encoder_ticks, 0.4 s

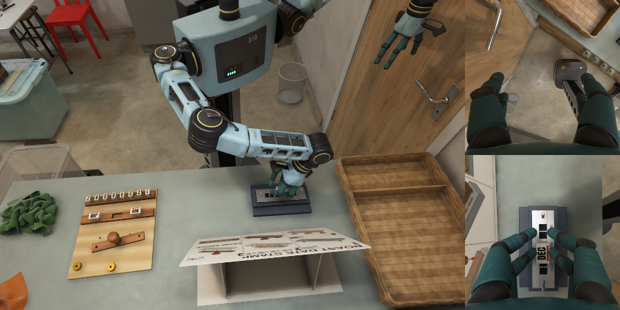R joints 86 11 -104 72 -89 100 92, 463 -100 88, -22 -37 -90, -86 50 0, 15, tips 19 -16 131, 19 15 131, -19 17 131, -19 -16 131. L joints -4 116 18 101 118 -97 108, 402 412 347, 0 0 -100, 0 -100 0, 112, tips 19 66 131, 19 -66 131, -19 -66 131, -19 66 131. Torso joints 726. Base. Camera 775 -439 863, -53 30 -80, 55 84 -5
3027,2177,863,2871,1040,3185,3091,15,19,-16,131,19,15,131,-19,17,131,-19,-16,131,2002,3366,2252,3198,3391,945,3276,112,19,66,131,19,-66,131,-19,-66,131,-19,66,131,726,0,0,2048

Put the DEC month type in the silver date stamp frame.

3019,2171,859,2862,1036,3178,3089,15,19,-15,131,19,15,131,-19,2,125,-19,-2,126,2002,3366,2252,3198,3391,945,3276,112,19,66,131,19,-66,131,-19,-66,131,-19,66,131,726,0,0,2048
